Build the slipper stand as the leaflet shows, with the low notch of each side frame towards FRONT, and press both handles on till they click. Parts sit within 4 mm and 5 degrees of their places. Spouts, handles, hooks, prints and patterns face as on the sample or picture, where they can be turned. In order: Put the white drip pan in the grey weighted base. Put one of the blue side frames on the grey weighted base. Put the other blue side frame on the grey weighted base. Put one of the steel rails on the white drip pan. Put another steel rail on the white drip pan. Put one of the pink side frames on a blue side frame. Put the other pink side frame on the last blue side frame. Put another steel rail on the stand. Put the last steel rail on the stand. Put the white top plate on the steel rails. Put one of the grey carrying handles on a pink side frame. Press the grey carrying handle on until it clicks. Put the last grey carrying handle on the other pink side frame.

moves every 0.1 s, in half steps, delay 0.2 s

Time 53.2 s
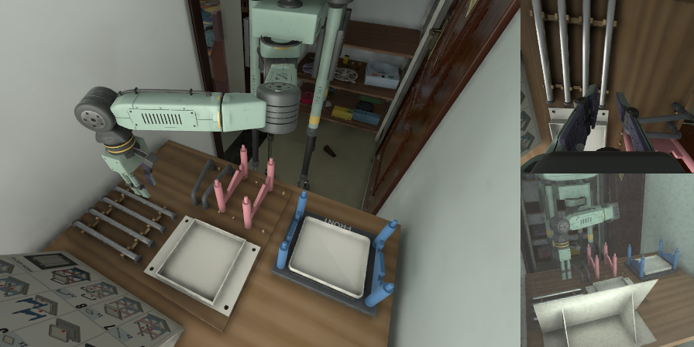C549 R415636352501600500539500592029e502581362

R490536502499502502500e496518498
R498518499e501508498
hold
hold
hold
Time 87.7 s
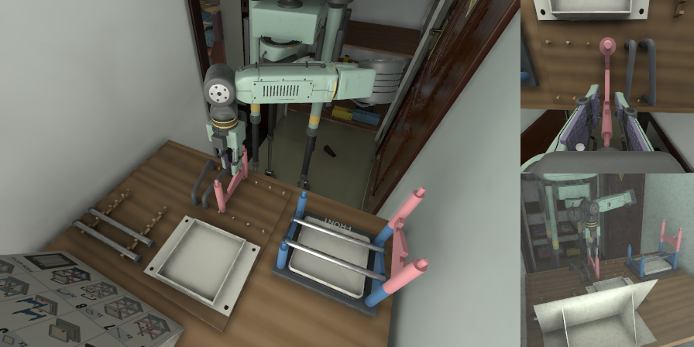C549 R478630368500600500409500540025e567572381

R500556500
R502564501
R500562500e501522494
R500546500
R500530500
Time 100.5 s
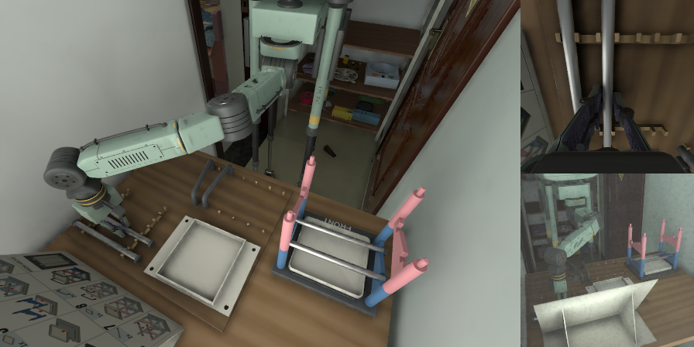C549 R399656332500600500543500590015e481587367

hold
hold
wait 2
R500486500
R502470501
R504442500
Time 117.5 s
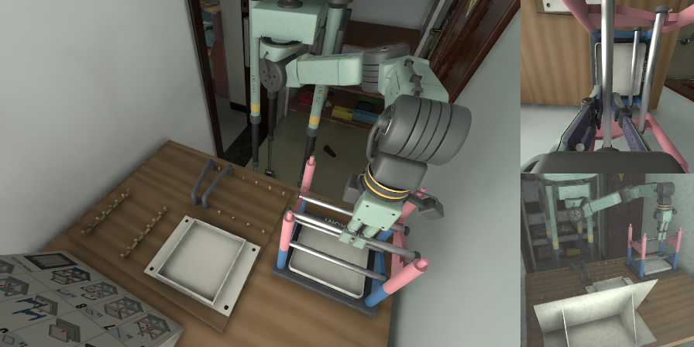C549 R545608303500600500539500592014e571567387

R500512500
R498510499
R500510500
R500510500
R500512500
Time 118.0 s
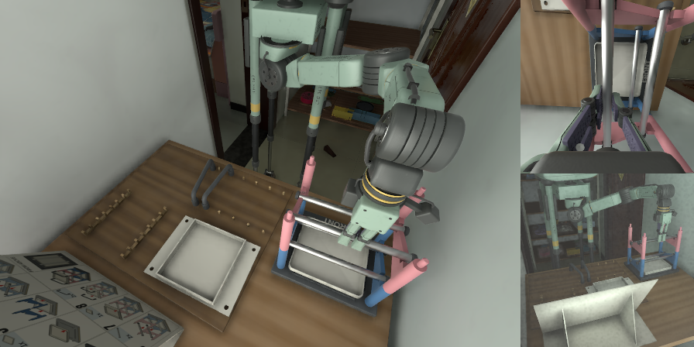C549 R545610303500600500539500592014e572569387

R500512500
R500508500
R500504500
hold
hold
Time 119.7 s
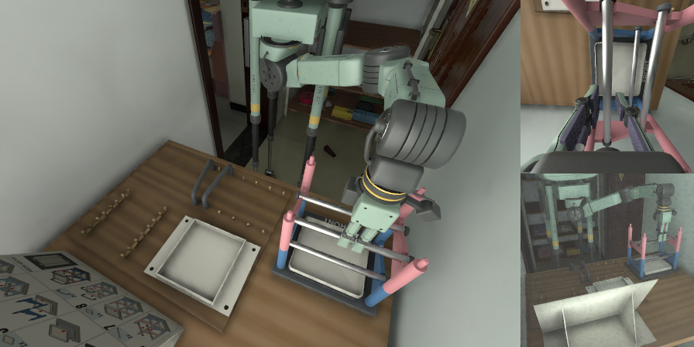C549 R544604303500600500538500593027e570565387

R437420509500482500500e456458489
R415438513500472500500e455464487
R405462515501464498500e459472488
R395480517500456500500e461478485
R393496518500450500500e462484487
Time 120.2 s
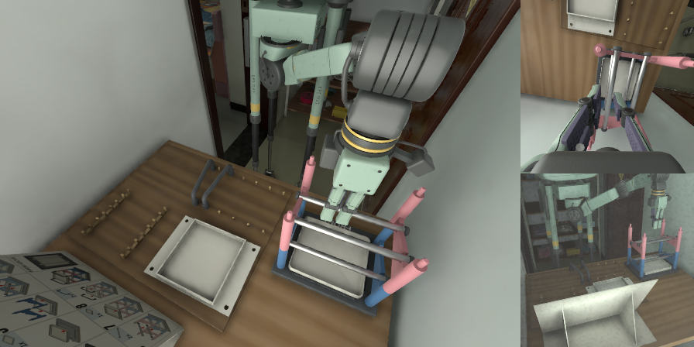C549 R529587305500600500522500598020e562557385

R391506517502446501500e460486487
R394514516502444501500e462500481
R394520516499442502500e464512473
R395526517499442502500e461510476
R398528516500444500500e455506478
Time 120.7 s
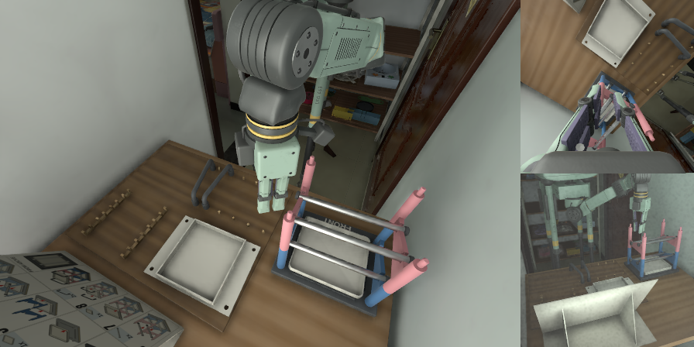C549 R500587309500600500474500597020e551553380

R396534515500444500500e453520470
R401540515499448502500
R403550516499450502500
R407554516500454500500
R415562513500462500500e453514483
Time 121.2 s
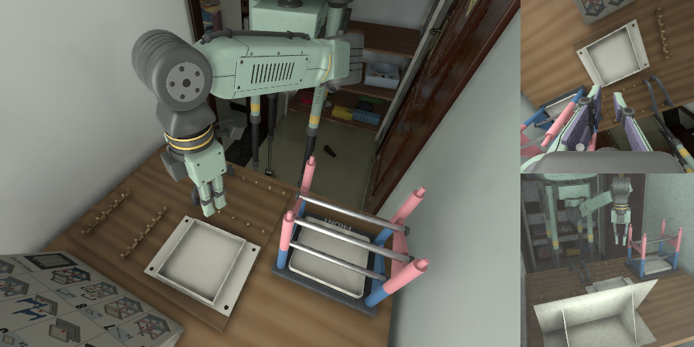C549 R473597314500600500431500572020e539557373

R420570512499468502500
R429580512499472502500
R437588509499478502500
R452594507499484502500e476540481
R462600505499490502500e481540484
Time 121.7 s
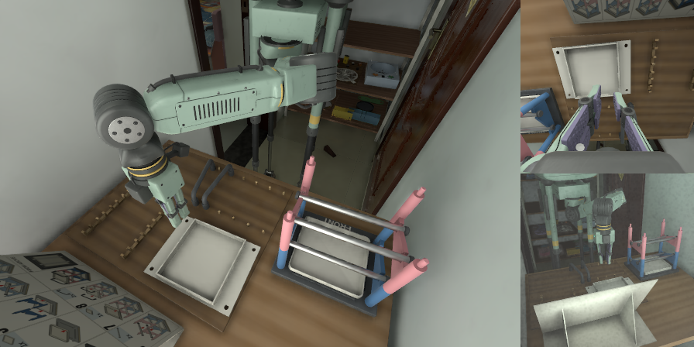C549 R451616317501600500411501546020e526563367

R473598504499494502500e489540486
R485590504500496500500e495538488
R493572501e500536491
R497548501e501524494
R500528500e504514497
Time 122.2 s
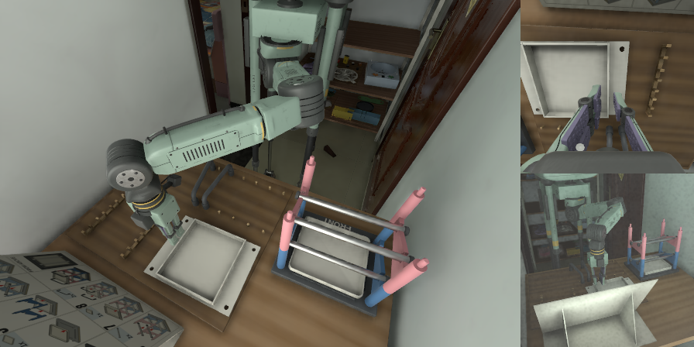C549 R443641318501600500408501539020e521574363

Re503506499
R500502500
hold
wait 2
R500508500
R500518500
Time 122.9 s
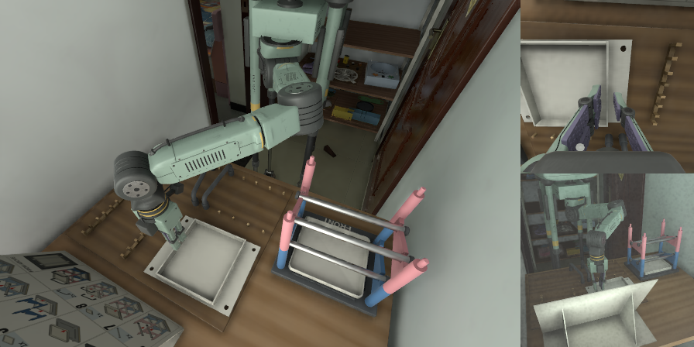C549 R443646318500600500408500540020e521578362

R500534500
R500542500e501514498
R500538500
R500524500499500502500
hold
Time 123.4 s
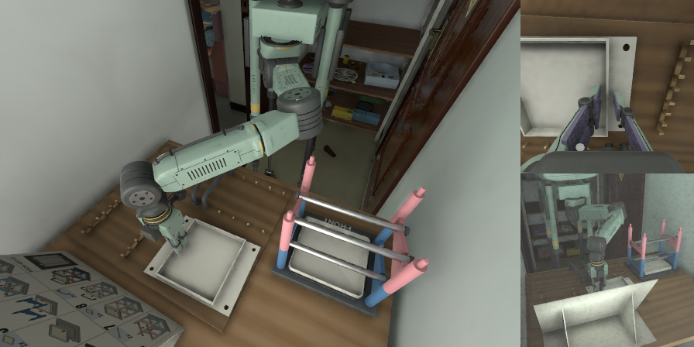C549 R443654318501600500408500540020e521581361

R500502500
hold
R500500500500500500480
hold
hold
hold
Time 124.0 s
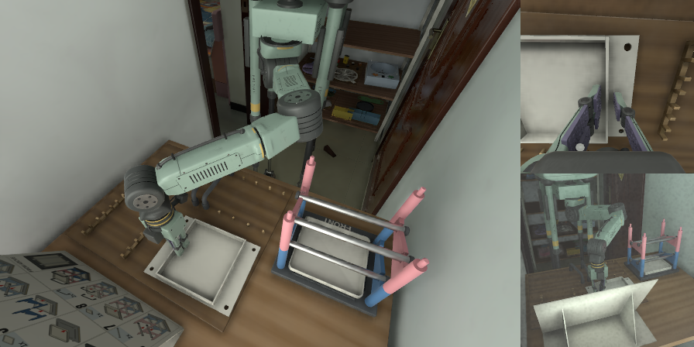C549 R443656318500600500408500539017e522582361

hold
hold
hold
hold
hold
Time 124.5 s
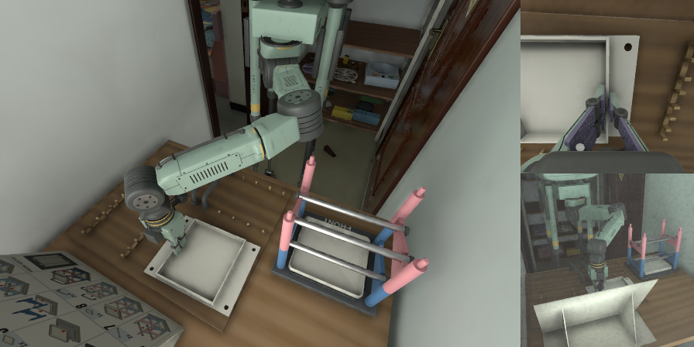C549 R443656318500600500408500539004e522582361

hold
R500488500
R500472500
R500446500
R500422500e496462507
R503400499e495450511
R503392499e494450513
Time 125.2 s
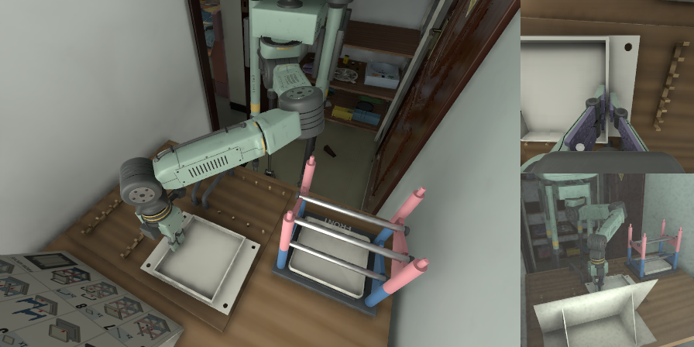C549 R443648318499600500408499539004e522580362

R504388500e493450514
R506390501e489446517
R509392500501500498500e488448519
R512392499
R515392501
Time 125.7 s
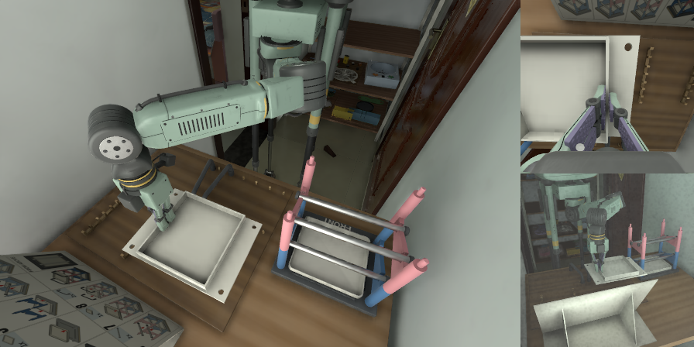C549 R444620318499600500408499539004e522567365

R521394502e492456521
R530396502e496454522
R540404500e504470518
R554430500e522488509
R566458502499500497500
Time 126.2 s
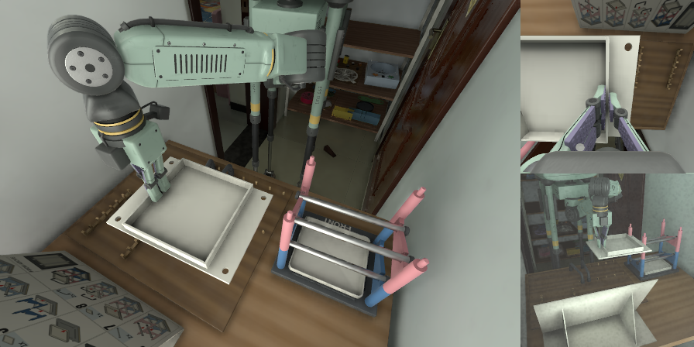C549 R451588319499600500408499539004e520554371

R586478503
R599488503
R608494503e584494524
R608496503499498497500e579492530
R610494504e575494533
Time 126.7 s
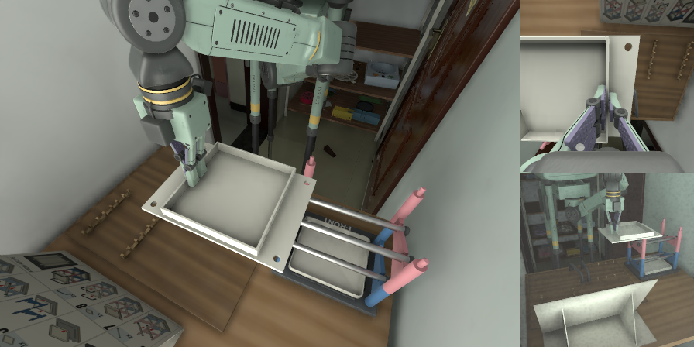C549 R475582319499600500408499539004e539552376

R610492504500500496500e571500533
R610494504e566502533
R608498503e563504536
R610502504e562506538
R607504504499498497500e557508538
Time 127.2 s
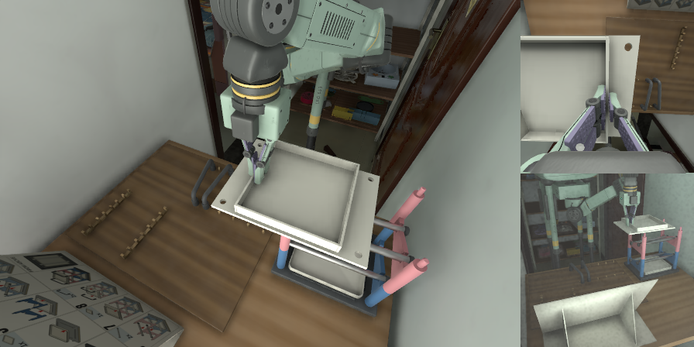C549 R501581320501600499408501539004e555552383

R592510504e548510533
R580516502e540512527
R547520501e526510515
R520520501
R504512500
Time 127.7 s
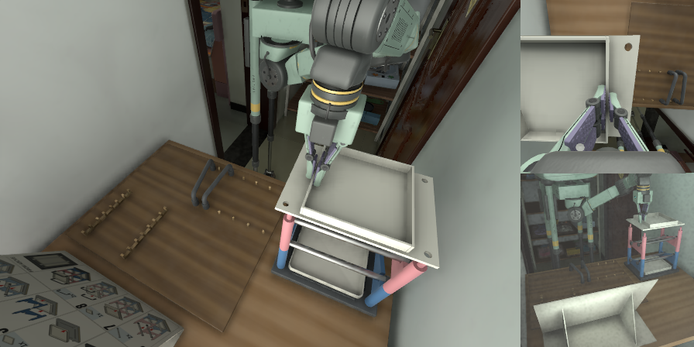C549 R527585321501600499408501538004e571556393

R500506500
R498502499499500497500
hold
hold
hold
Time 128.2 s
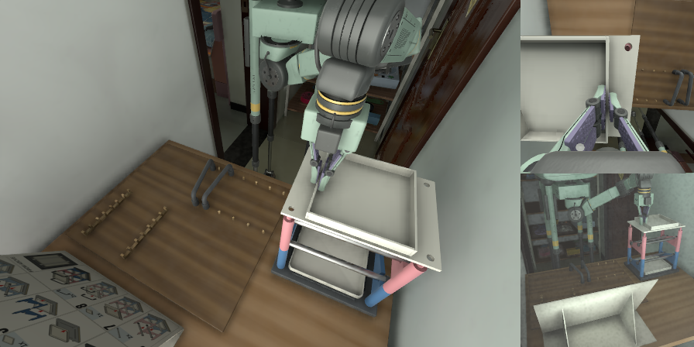C549 R527587321502600499408502538004e572557393

hold
R500500500500500496500
R499502502500500491500
R499506502
R500508500
R500508500499500497500
R500508500
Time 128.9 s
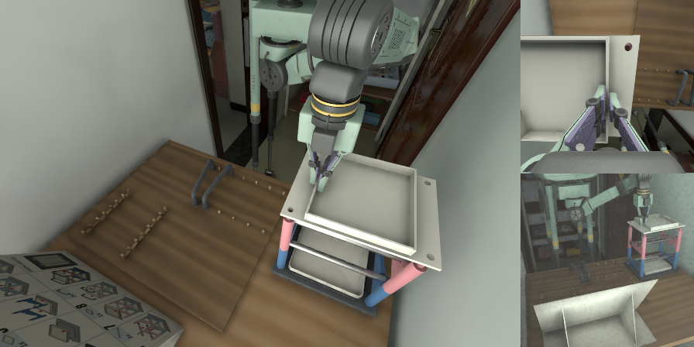C549 R527588321505600499408505538004e572557393

R500510500
R502510501
R500508500
R500508500
R500510500
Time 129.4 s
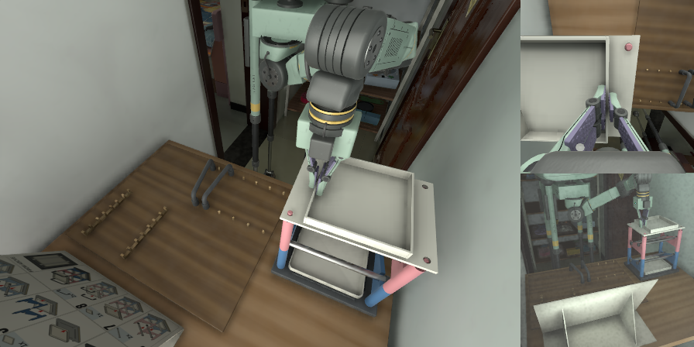C549 R527591321506600499408506538004e572558393

R500510500
R499506502
hold
hold
hold
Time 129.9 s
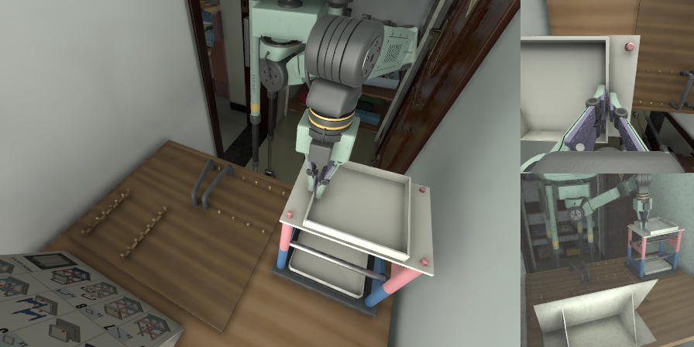C549 R527594321505600498408505538004e574560393

R500502500503500499510
hold
hold
hold
R500500500
hold
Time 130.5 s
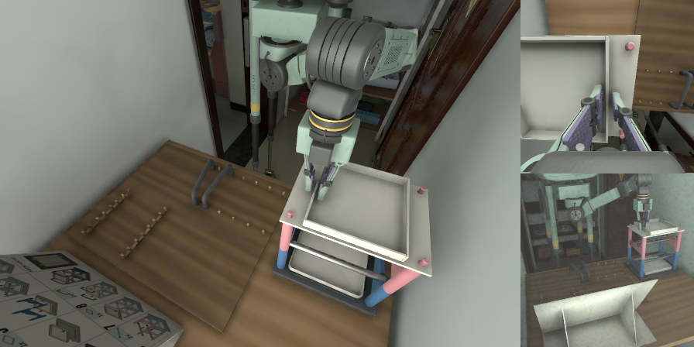C549 R527594321505600499408505538016e573560392

R500494500
R500482500e494486504
R497464501e487478503
R493446505e483472503
R482448513500500500512e483474503
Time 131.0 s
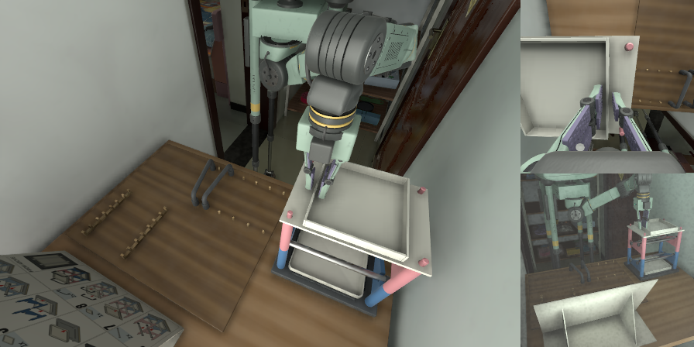C549 R527591321505600499408505538016e573559393

R466464528e488478505
R448494541500502500500e496490507
R435520550e504498506
R429540556501502503500e508506502
R429552556e508510497
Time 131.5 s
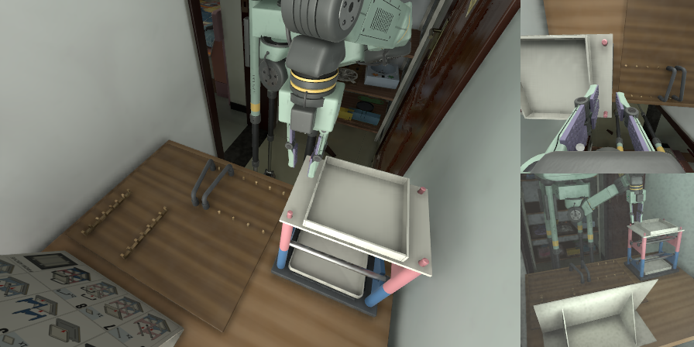C549 R518583328505600499408505539028e569553394

R430558555e504514493
R430558555501502503500e498514490
R429562556503502504500e498530477
R431560553503502504500e496544464
R429562552500502504500
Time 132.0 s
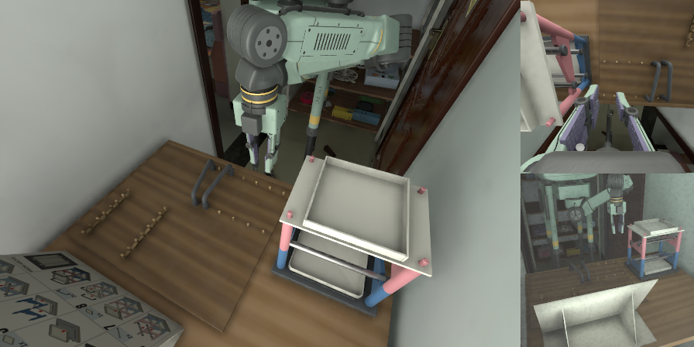C549 R497600345504600499409504541028e570557391

R431562553501502503500
R433562554501502503500
R434564552
R437568551503502504500e468544457
R438568547e464548455
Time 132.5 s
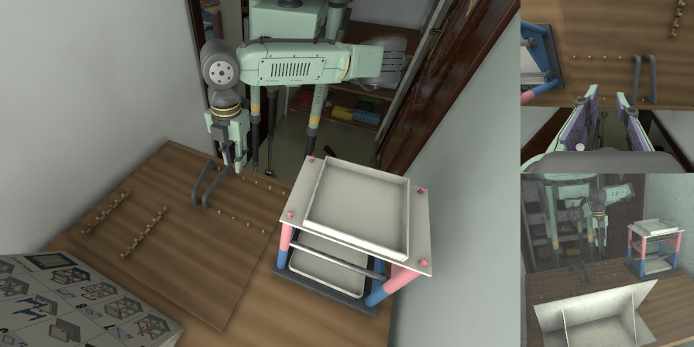C549 R480615358502600499409502542028e566563384

R443570543501502503500
R455568536
R470558525
R485542513
R496522504
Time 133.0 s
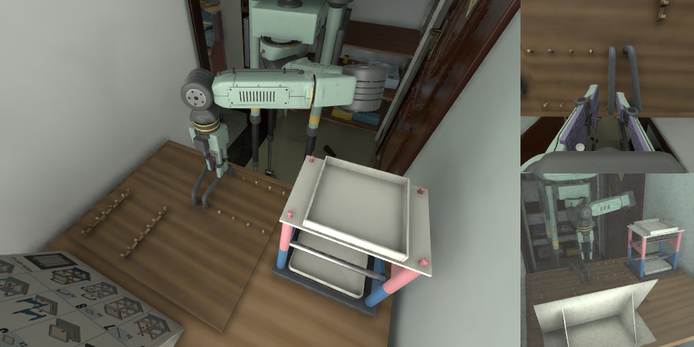C549 R465633369501600500410501543028e556572374

R500508500
hold
hold
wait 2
R500510500
R500520500
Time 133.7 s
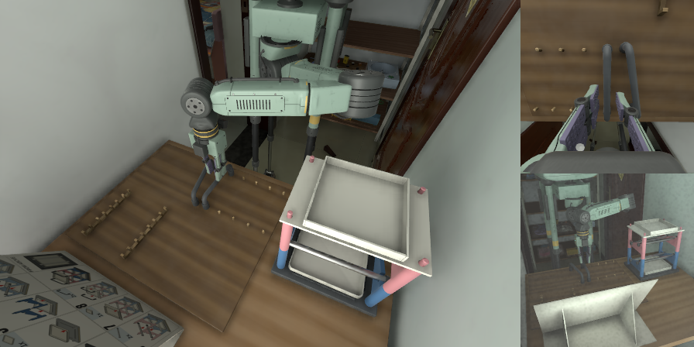C549 R464638370500600500410500543028e554575372

R502536501e504512497
R502546501e502514496
R500540500499500502500
R498526499
R500512500
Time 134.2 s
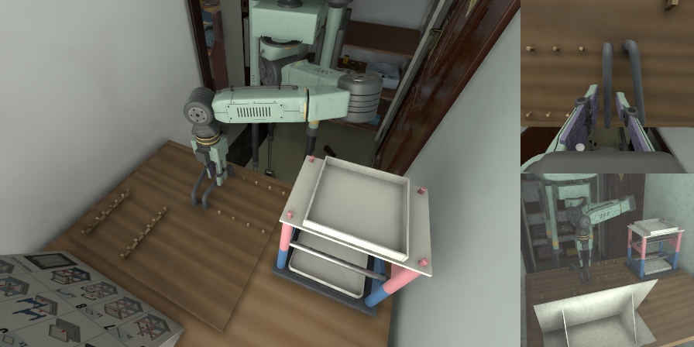C549 R465645370500600500410500543028e555577371

hold
hold
R500500500500500500472
hold
hold
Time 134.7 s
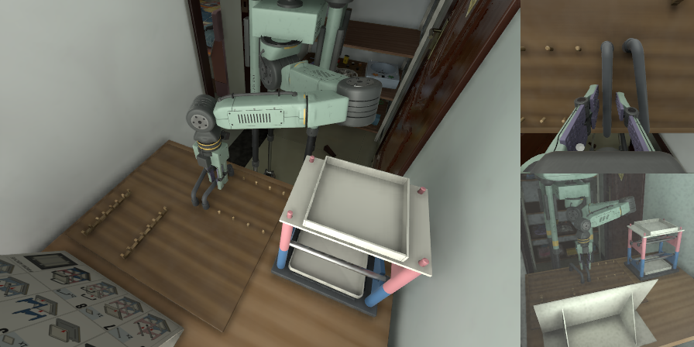C549 R464648370500600500410500543028e555579371

hold
hold
hold
hold
hold
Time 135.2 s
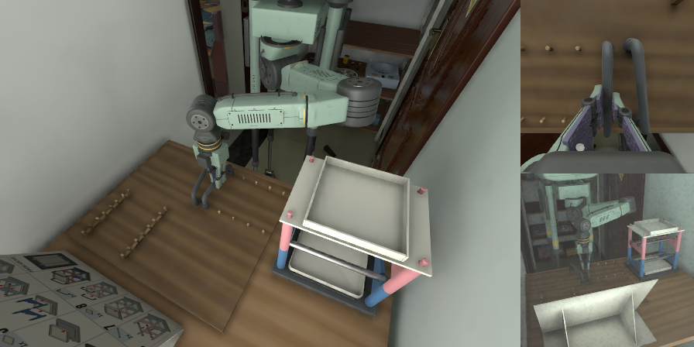C549 R464648370500600500410500543013e555579371

R500486500
R500468500
R503442499
R504420497e504462513
R507400495e504452518
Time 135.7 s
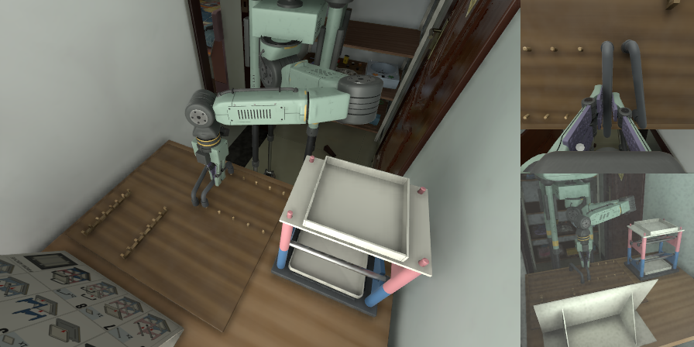C549 R465641370499600500410500543013e555576372

R513392493e507452521
R522390487e513458524
R530390479e516462526
R540396473e518468527
R548404470e521474526
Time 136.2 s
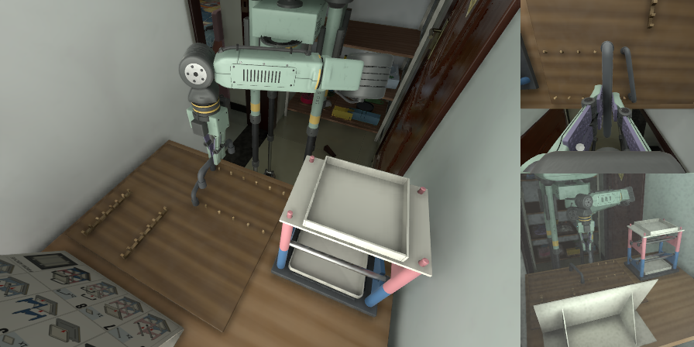C549 R469613367499600500410499543013e559565378

R559410462e524478528
R566418457501498498500e524482528
R573430452e527488527
R580438448
R586446445
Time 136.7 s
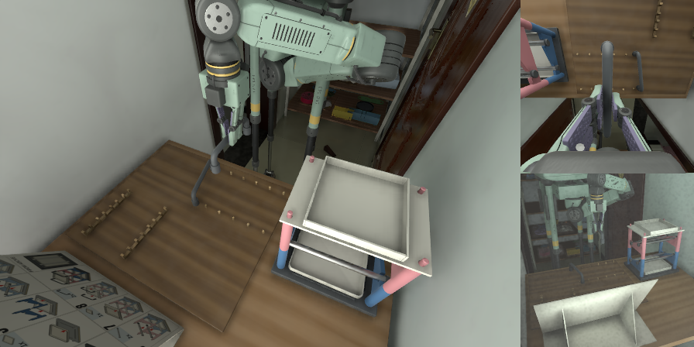C549 R485590357499600500410499543013e565560386

R589454442498498499500
R592466441e522496522
R592472441499498497500e521484530
R594478442499498497500e516478530
R596482438e513478529
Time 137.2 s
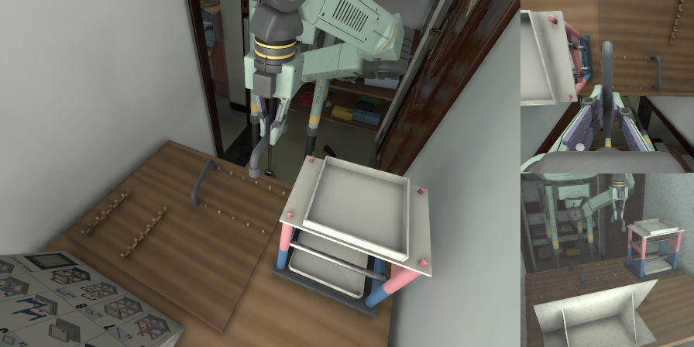C549 R507579343499600500409499542013e571560390

R597486436498498499500e507480521
R597488436e500482513
R596490438498498499500e495486506
R599490436e486486497
R597494436499498497500e479488489
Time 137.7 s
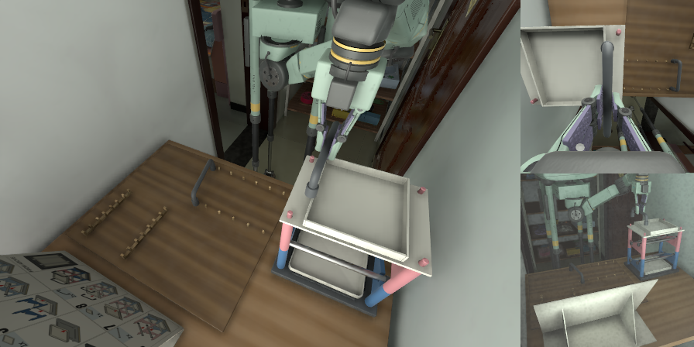C549 R535573325499600501409499540013e573554396

R597496436e471490481
R597500436499498497500e462494472
R596508438e454500462
R589518444497498496500e453510456
R571526453e455518455
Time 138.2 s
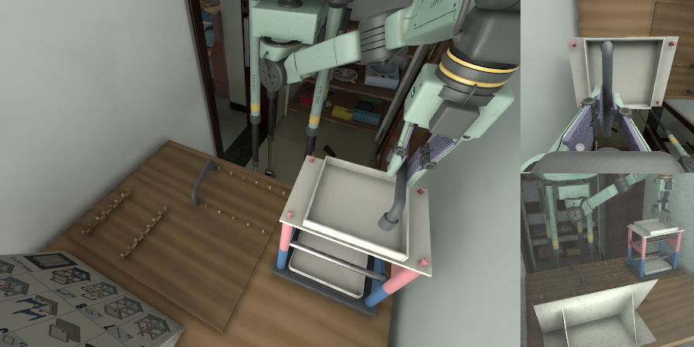C549 R559572311499600501408498539013e566552391

R547530470
R519530485
R507520495
R501510498
hold
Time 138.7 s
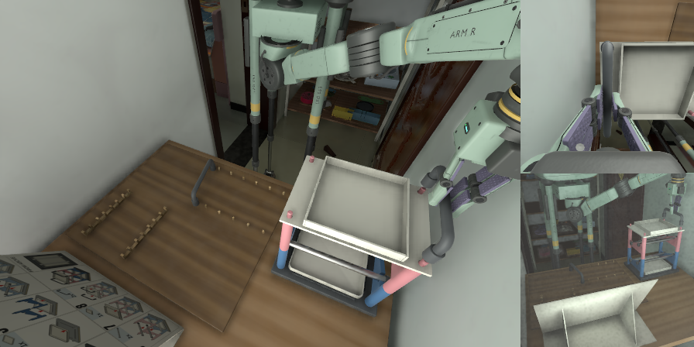C549 R572579303500600500408500539013e559556383

hold
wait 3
R500502500
R500506500500498500500
R500508500
R500510500
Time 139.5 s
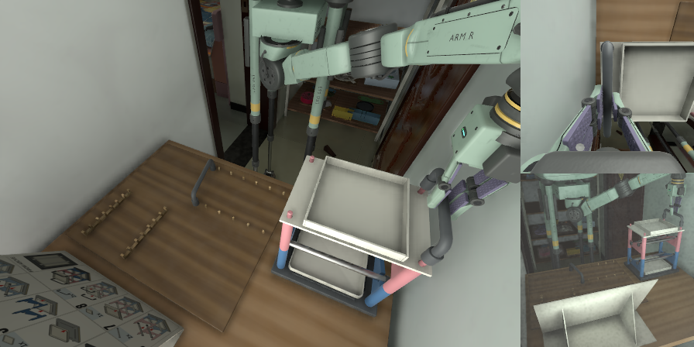C549 R572580302501600500408500538013e560557384

R500510500
R500510500
R500510500
R500512500
R500510500
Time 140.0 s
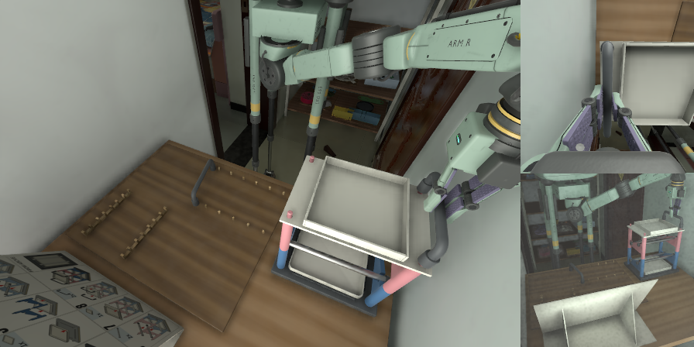C549 R572583302500600500407500538013e562558384

R500510500
R500510500
R500514500
R501518498
R501522498
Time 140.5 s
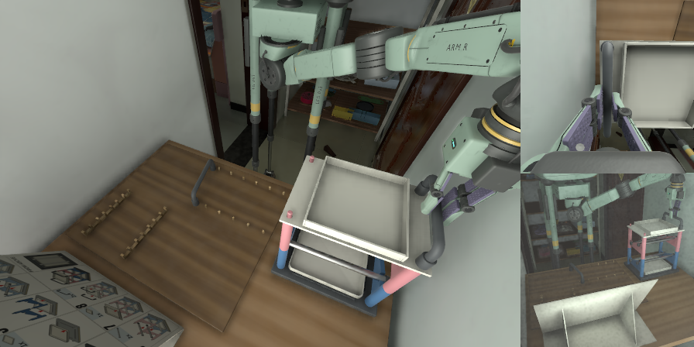C549 R572584303501600499408501538013e565558386

R501524498
hold
hold
R501530498
R501534498
R502538496
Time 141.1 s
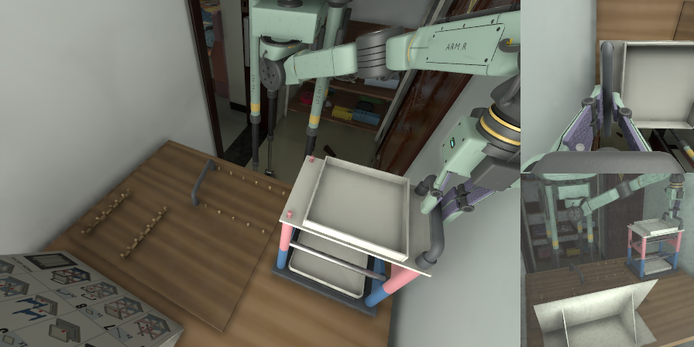C549 R572584303501600499408501538013e565559386

R504542497
R504540497
hold
hold
R503516495
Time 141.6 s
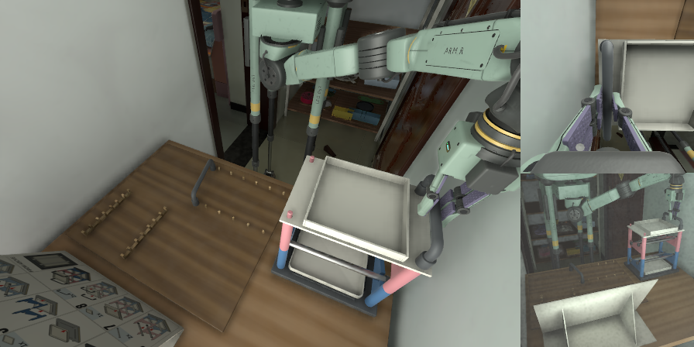C549 R571586303501600499408501538013e567560387

R502504496504498502510
R502502496502500501507
hold
hold
R500496500
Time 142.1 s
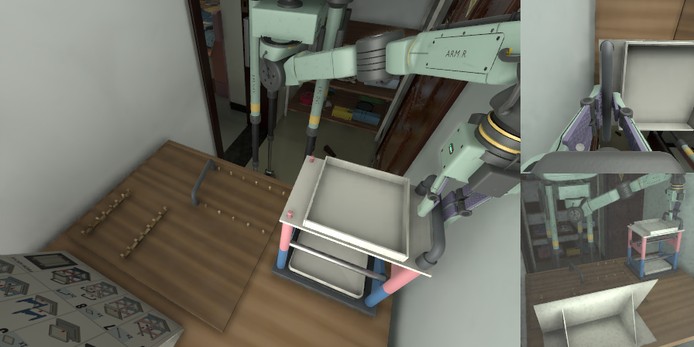C549 R572587302500600500408500538020e565560385

R500490500
R500484500
R500478500
R500476500
R500480500
